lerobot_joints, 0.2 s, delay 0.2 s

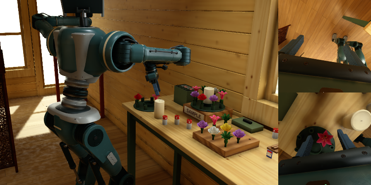R joints 83 27 -98 102 -110 94 -45, 450 -124 123, 15 -27 -95, -84 -54 2, 68. L joints -13 109 17 105 108 -88 19, 381 439 296, 0 0 -100, 0 -100 0, 110. Torso joints 416. Base. Camera -777 -1066 595, 71 63 -30, 67 -75 1
{"right_j1.pos": 83.4, "right_j2.pos": 26.8, "right_j3.pos": -98.4, "right_j4.pos": 102.5, "right_j5.pos": -110.0, "right_j6.pos": 93.6, "right_j7.pos": -45.1, "right_grip.pos": 62, "left_j1.pos": -13.0, "left_j2.pos": 108.7, "left_j3.pos": 16.6, "left_j4.pos": 105.0, "left_j5.pos": 108.3, "left_j6.pos": -88.1, "left_j7.pos": 19.5, "left_grip.pos": 100, "t1.pos": 415.5, "forward.pos": 0.0, "left.pos": 0.0, "turn_left.pos": 0.0}

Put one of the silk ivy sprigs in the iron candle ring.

{"right_j1.pos": 89.8, "right_j2.pos": 40.3, "right_j3.pos": -95.4, "right_j4.pos": 112.1, "right_j5.pos": -106.0, "right_j6.pos": 96.3, "right_j7.pos": -54.2, "right_grip.pos": 62, "left_j1.pos": -13.0, "left_j2.pos": 108.7, "left_j3.pos": 16.6, "left_j4.pos": 105.0, "left_j5.pos": 108.3, "left_j6.pos": -88.1, "left_j7.pos": 19.5, "left_grip.pos": 100, "t1.pos": 415.5, "forward.pos": 0.0, "left.pos": -0.1, "turn_left.pos": 0.0}
